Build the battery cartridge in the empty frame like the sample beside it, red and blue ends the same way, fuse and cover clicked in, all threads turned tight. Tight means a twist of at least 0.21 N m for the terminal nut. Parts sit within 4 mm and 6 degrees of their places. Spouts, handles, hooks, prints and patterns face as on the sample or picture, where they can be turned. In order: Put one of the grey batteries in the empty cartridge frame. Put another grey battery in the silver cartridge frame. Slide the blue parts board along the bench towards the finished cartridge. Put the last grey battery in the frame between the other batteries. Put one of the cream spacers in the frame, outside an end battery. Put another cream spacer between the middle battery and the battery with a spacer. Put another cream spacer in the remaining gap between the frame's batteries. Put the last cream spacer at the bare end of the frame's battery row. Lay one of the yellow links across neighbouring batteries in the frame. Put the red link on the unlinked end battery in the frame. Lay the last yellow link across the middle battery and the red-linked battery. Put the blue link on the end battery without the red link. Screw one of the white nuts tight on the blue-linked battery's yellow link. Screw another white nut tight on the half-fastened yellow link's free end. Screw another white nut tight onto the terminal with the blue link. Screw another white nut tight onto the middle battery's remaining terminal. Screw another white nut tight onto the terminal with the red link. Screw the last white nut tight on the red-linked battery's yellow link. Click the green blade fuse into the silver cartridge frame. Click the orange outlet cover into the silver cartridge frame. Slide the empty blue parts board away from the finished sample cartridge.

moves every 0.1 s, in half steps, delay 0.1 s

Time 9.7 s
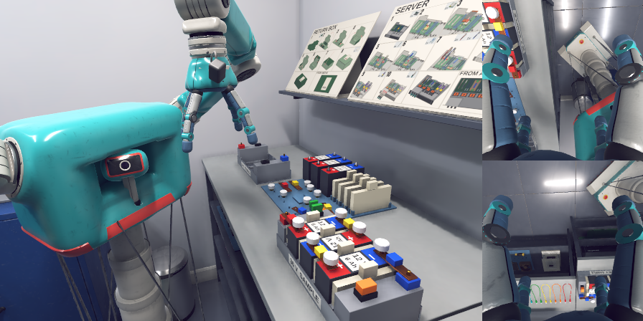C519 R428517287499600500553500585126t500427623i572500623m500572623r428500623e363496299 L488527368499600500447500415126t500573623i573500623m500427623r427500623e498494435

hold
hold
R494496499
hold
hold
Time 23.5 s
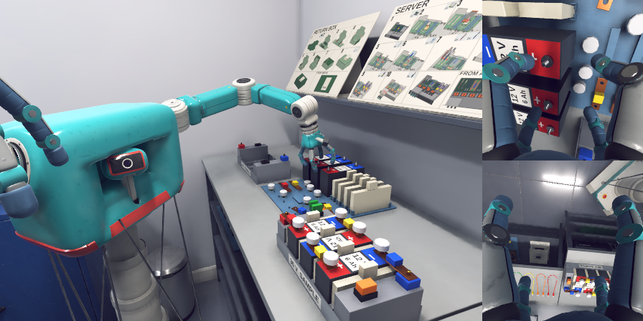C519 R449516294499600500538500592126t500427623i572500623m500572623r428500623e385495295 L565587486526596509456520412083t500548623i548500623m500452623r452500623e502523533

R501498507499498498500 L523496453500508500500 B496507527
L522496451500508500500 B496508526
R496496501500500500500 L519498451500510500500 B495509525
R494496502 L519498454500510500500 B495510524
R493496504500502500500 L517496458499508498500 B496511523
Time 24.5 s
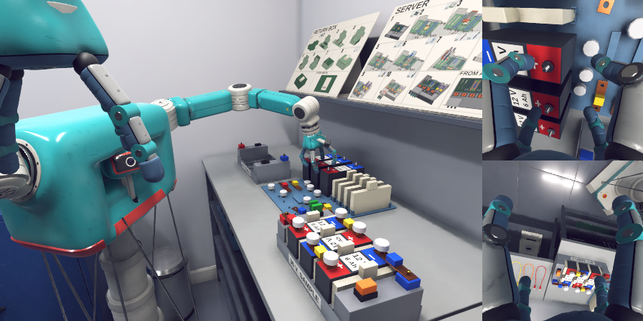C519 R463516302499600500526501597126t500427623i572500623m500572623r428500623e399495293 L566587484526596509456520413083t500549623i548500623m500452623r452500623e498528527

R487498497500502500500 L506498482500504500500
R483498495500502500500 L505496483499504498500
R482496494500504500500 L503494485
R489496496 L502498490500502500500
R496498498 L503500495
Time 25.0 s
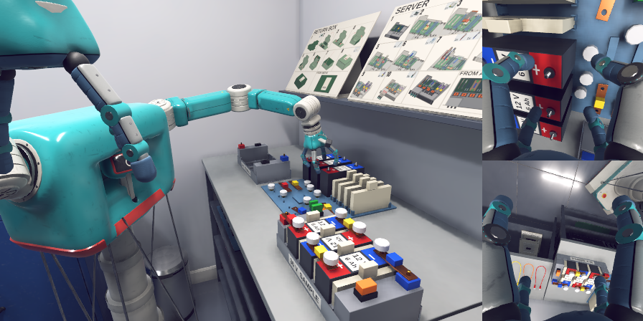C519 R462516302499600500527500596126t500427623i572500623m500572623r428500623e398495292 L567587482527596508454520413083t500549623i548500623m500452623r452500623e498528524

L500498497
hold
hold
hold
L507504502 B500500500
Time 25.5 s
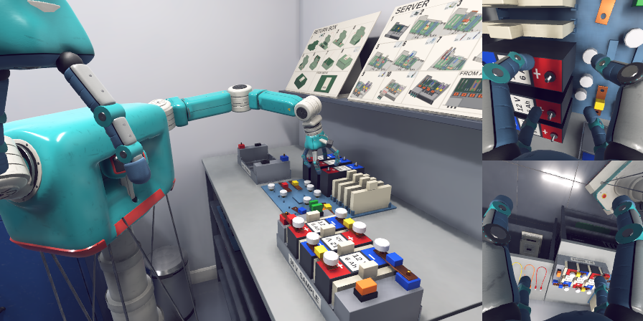C519 R461516301499600500528500596126t500427623i572500623m500572623r428500623e398496292 L568587481527596508453520414083t500548623i548500623m500452623r452500623e499528523

L517512505
L528524508
L532528510498502501500
L532528510
L532530510
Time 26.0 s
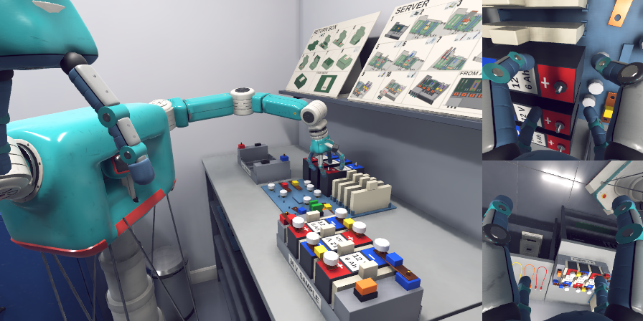C519 R462516301499600500528500596126t500427623i572500623m500572623r428500623e398496292 L573592482526596507453519414083t500549623i548500623m500452623r452500623e501532519

L525526508
L515516506
L505506503
hold
hold
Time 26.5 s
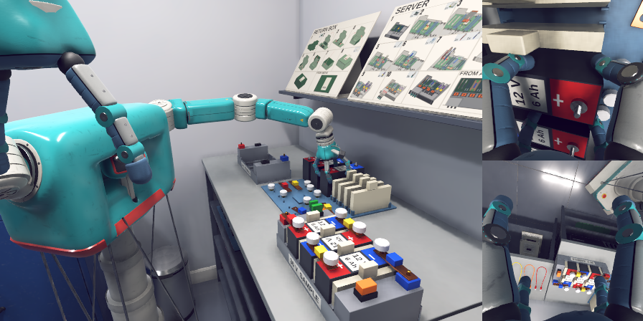C519 R461516301499600500528500596126t500427623i572500623m500572623r428500623e398496292 L579598484526596507453519414083t500548623i548500623m500452623r452500623e502536514

hold
Lt500495500i495500500m500505500r505500500
hold
Lt500495500i495500500
Lt500501500i501500500m500505500r505500500
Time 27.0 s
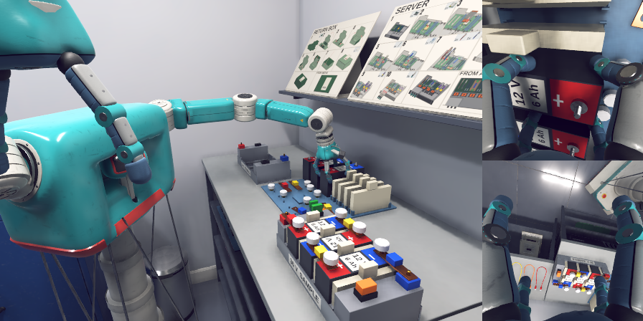C519 R461516301499600500528500596126t500427623i572500623m500572623r428500623e398496292 L579598484526596507453519414078t500546623i546500623m500455623r455500623e502536514

Li501500500m500505500r505500500
Lm500501500r500500499
Lt500481497i474500495m500523495r523500495
Lt500464489i452500481m500543481r543500481
Lt500455479i442500464m500555463r555500464
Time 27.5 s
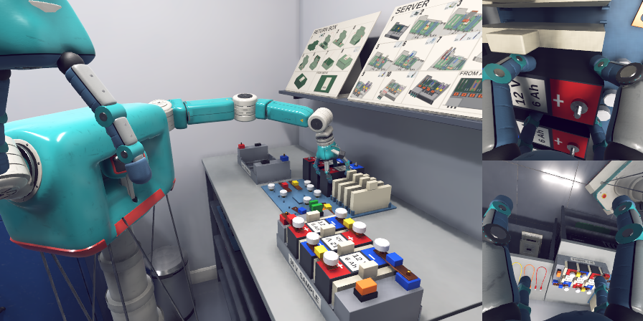C519 R461516301499600500528500596126t500427623i572500623m500572623r428500623e398496292 L579598484526596507453519414073t500545623i545500623m500459623r459500623e502536514

hold
Li445500465
Lm500553465r553500465
L497490500
L496482498
L493470498
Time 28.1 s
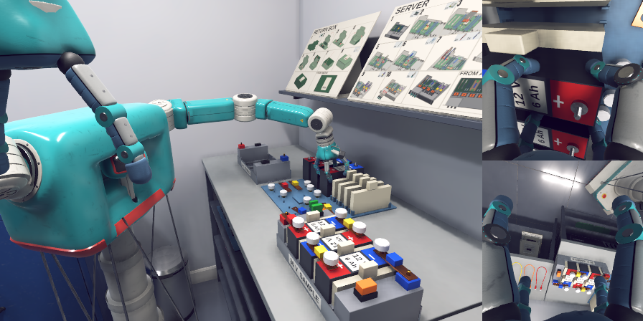C519 R461516301499600500528500596126t500427623i572500623m500572623r428500623e398496292 L579598484526596507453519414067t500541623i541500623m500461623r461500623e502536514

L492454496
L489444496
L491444495
L492444496
hold
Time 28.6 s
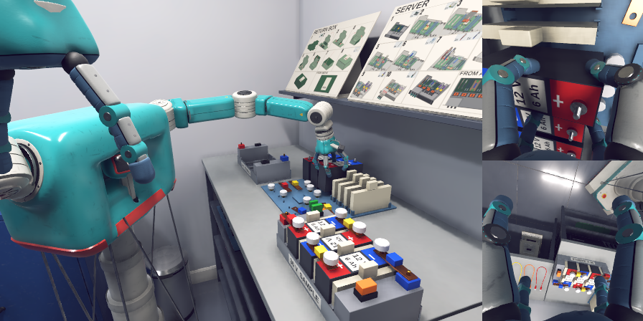C519 R462516302498600500528500596126t500427623i572500623m500572623r428500623e398496292 L577592483524597507452518414067t500541623i541500623m500461623r461500622e502533516

L497474500
hold
hold
L496480498502500493500
L493480498501500492500
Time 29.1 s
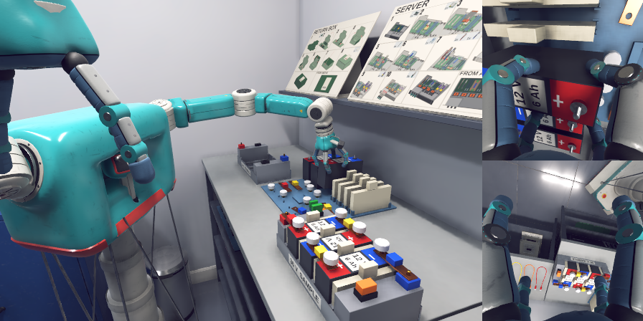C519 R462516302498600500528500596126t500427623i572500623m500572623r428500623e398496292 L577590483524597507452518414067t500541623i541500623m500461623r461500622e501532516

L483478495502500490500
L468476490502498490500
L448470483501498489500
L430460480503498487500
L413446475
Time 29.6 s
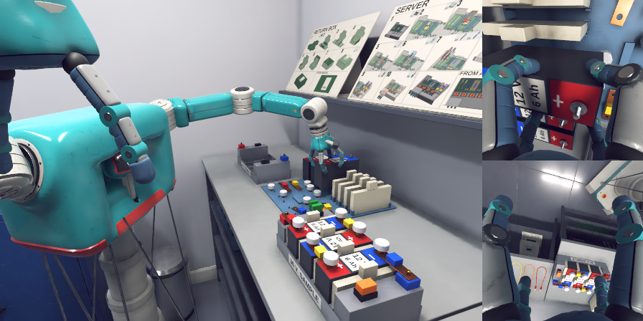C519 R462516302498600500528500596126t500427623i572500623m500572623r428500623e398496292 L572588482528596508454520414067t500541623i541500623m500461623r461500622e499530521

L406432473501500492500
L403422473
L404420480
L403430504502500496500
L404440531
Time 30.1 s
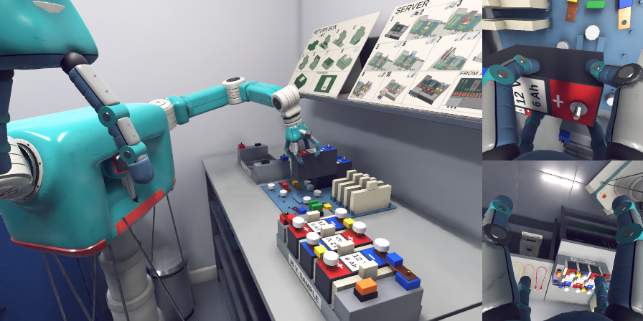C519 R462516302498600500528500596126t500427623i572500623m500572623r428500623e398496292 L548575476530595508455522414067t500541622i541500623m500461623r461500622e492520532

L410452560
L419460579
L435472594
L447478603
L456482608
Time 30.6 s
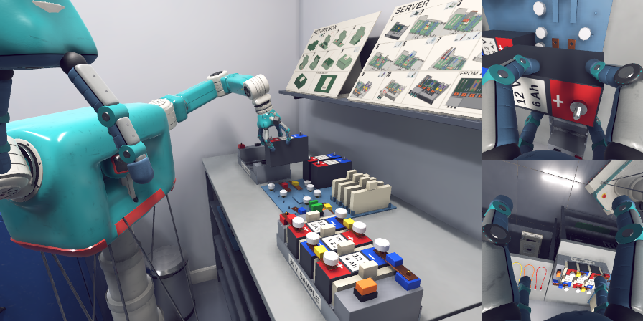C519 R462516302498600500528500596126t500427623i572500623m500572623r428500623e398496292 L527567492530595508455522414067t500541622i541500623m500461623r461500622e475515551

L462484608
L465484609
L465484609
L465486609
L465488609e405494513
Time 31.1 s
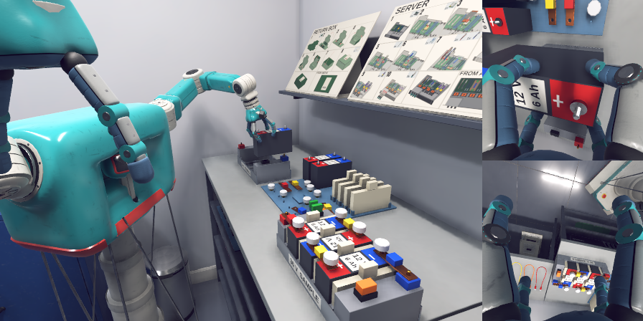C519 R462516302498600500528500596126t500427623i572500623m500572623r428500623e398496292 L518567522530595508454522414067t500541622i541500623m500461623r461500622e447511564

L465492609
L465498606
L465504606
L465506606503500495500
L467510605e455502495
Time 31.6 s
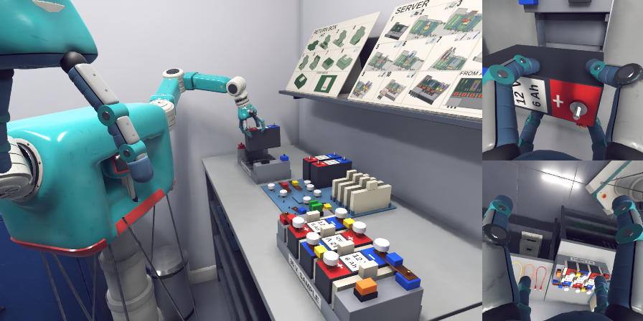C519 R462516302499600500528500596126t500427623i572500623m500572623r428500623e398496292 L510570551530595508455522414067t500541622i541500623m500461623r461500622e425509566

L467516596e466506497
L476532569e483506498
L483546540e503506500
L492542512502500496500e508502501
L496526501e508502501
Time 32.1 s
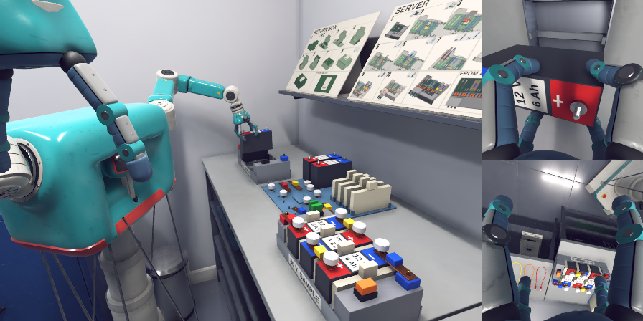C519 R461516302499600500528500596126t500427623i572500623m500572623r428500623e398496292 L504581573530595508455522414067t500541622i541500623m500461623r461500622e418510566

L496504495e503504500
L495490497
hold
hold
L499490496
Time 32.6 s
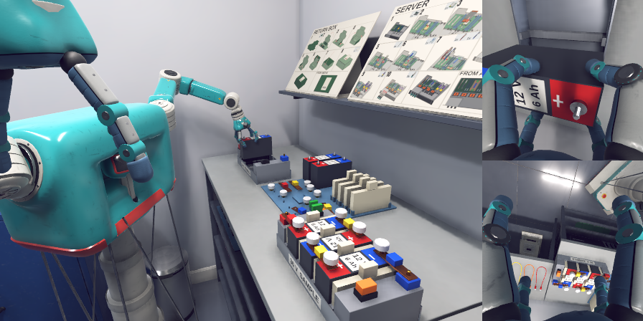C519 R462516302499600500528500596126t500427623i572500623m500572623r428500623e398496292 L504587573530595509455522414067t500541622i541500623m500461623r461500622e420510566

L501496494501500494500
L499506493
L497512497
L495518497
L496518498
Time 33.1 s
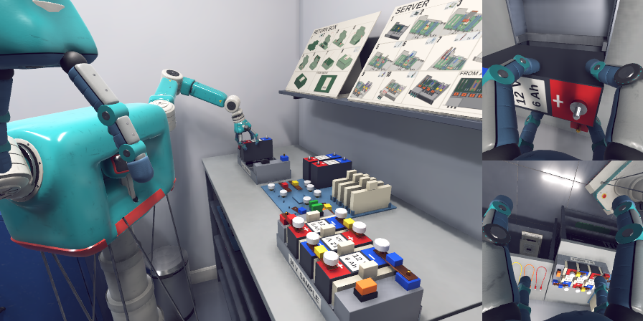C519 R462516302499600500528500596126t500427623i572500623m500572623r428500623e398496292 L505591573530595508455522414067t500541622i541500623m500461623r461500622e422511566

L496516498
L496512498
L495506497
L494500499
L494496499499500496500
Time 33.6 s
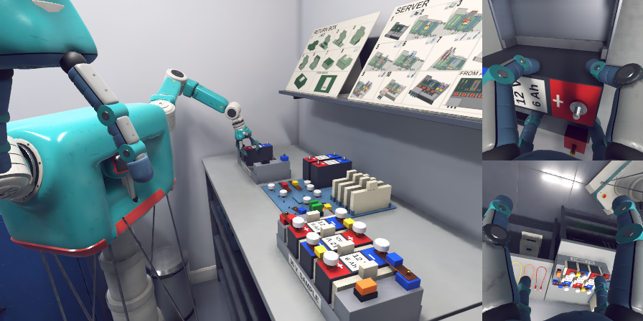C519 R462516302499600500528500596126t500427623i572500623m500572623r428500623e398496292 L505598572530595509455522414067t500541622i541500623m500461623r461500623e426511567

L494492499
hold
hold
L496486498502500496500
hold
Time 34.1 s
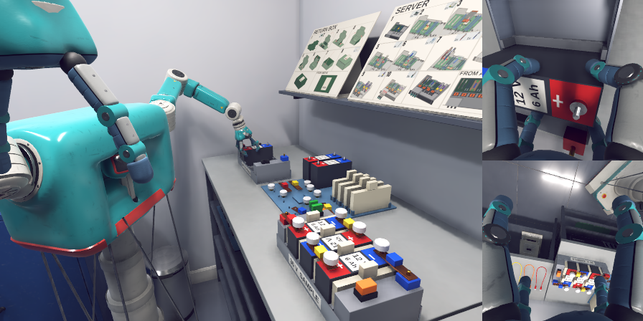C519 R462516302499600500528500596126t500427623i572500623m500572623r428500623e398496292 L505598573530595509455522413067t500541622i541500623m500461623r461500623e427511567

hold
hold
L496486498502500496500
hold
hold
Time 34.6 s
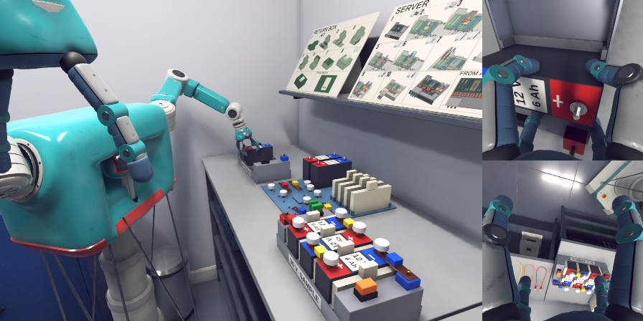C519 R462516302499600500528500596126t500427623i572500623m500572623r428500623e398496292 L505598573529595510455522414067t500541622i541500623m500461623r461500622e427511567

hold
Lt500460482i447500468m500551467r551500468
L496496498499500498500t500479494i470500490m500530490r530500490
L495500497497500497500t500501500i500500501m500500501r500500501
L492500496t500502500i501500500m500499500r499500500
Lt500502500i502500500m500498500r498500500
L492502496499500498500t500502500i502500499m500498499r497500500
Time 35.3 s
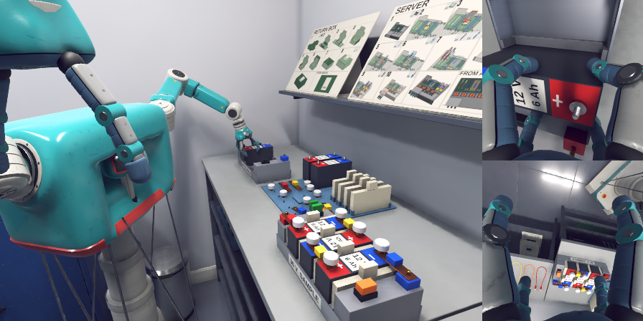C519 R461516302499600500528500596126t500427623i572500623m500572623r428500623e398496292 L505598573530595509455522413072t500544623i544500624m500458624r459500623e427511567

hold
L492502496
Lt500501500
L485496494t500499500r498500499
L475488492m500501500r498500499
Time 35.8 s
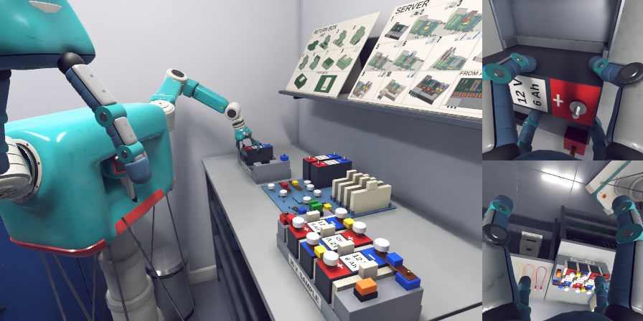C519 R461516302499600500528500596126t500427623i572500623m500572623r428500623e398496292 L505598573531595509456523413076t500545623i546500623m500456623r458500623e426511567

L468476490t500499500r498500499
L468464490m500502500
L477468493m500501500
Lm500499500
hold
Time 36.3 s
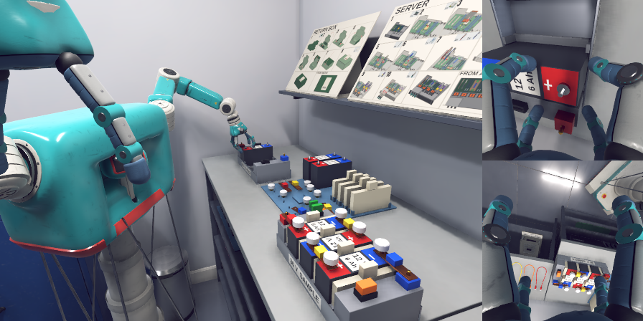C519 R461516301499600500528500596126t500427623i572500623m500572623r428500623e398496292 L499592571531595509455522413075t500545623i546500623m500456623r455500622e418509565

Lr499500500
hold
hold
Lt500500501r500500501
L498498501
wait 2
L498478501498502501500t500503500i503500500m500496500r497500500
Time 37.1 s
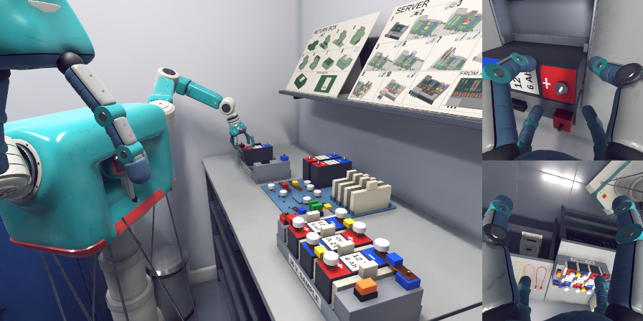C519 R461516301499600500528500596126t500427623i572500623m500572623r428500623e398496292 L499592571530595508455522413076t500545623i546500623m500455623r455500623e418509565

L503458497500502503500
L519446482m500497500
L538448464500502503500
L558466445500502503500
L572486433
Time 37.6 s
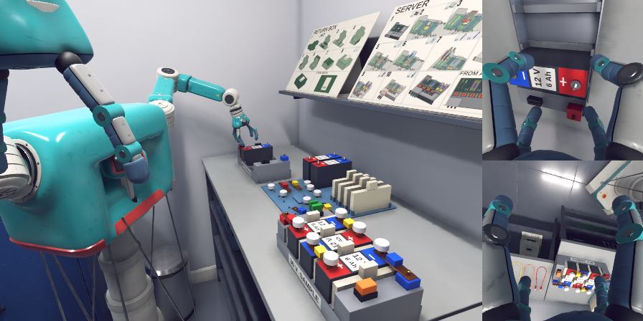C519 R461516301499600500528500596126t500427623i572500623m500572623r428500623e398496292 L504581566528596508453521414082t500548623i548500623m500452623r452500623e419508565

L579496426
L579498426
L577498424
L577498427
L577496427
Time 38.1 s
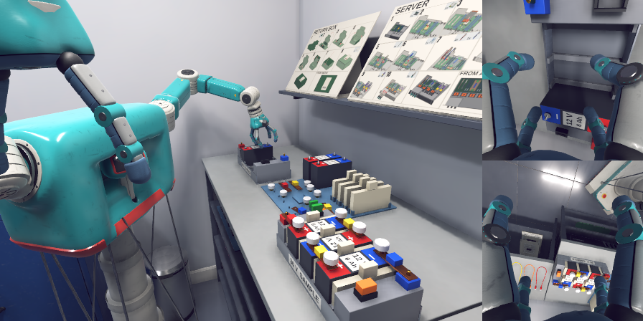C519 R461516301499600500528500596126t500427623i572500623m500572623r428500623e398496292 L525581546528596508453521414082t500548623i548500623m500452623r452500623e442511565

L577496427
L577496424e593518465
L579498426e590514458
L577496427
L575502431
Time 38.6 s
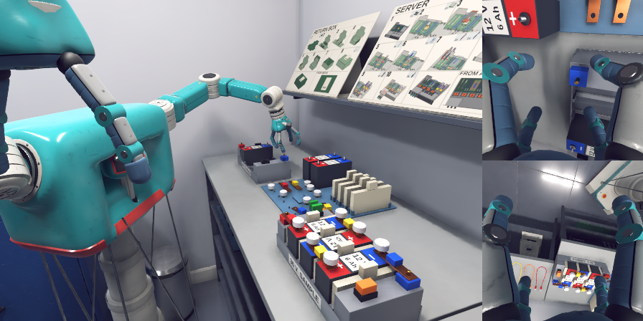C519 R461516301499600500528500596126t500427623i572500623m500572623r428500623e398496292 L546580526528596508453521414082t500548623i548500623m500452623r452500623e466517557

L572522446
L565540465
L545544486
L526536500
L511520504
